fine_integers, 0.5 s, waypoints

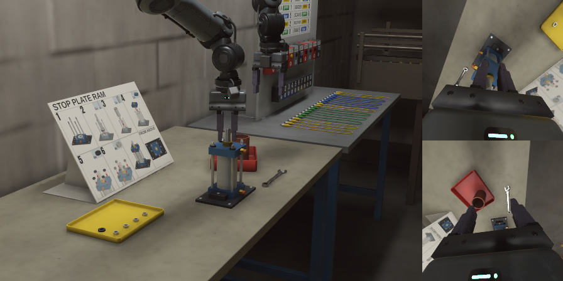R 304 -311 255, 0 0 -100, -100 0 0, 76. L 283 45 189, 0 0 -100, 92 40 0, 25. Base. Camera -311 1336 564, 43 -86 -26, -89 -45 1
30353,-31132,25476,-22239,22174,-12,7565,28329,4492,18944,17196,26255,-16,2501,0,0,0

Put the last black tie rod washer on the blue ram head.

30348,-31118,25454,-22242,22175,-14,7566,37147,19810,13109,19767,24484,47,2461,2,-8,-2
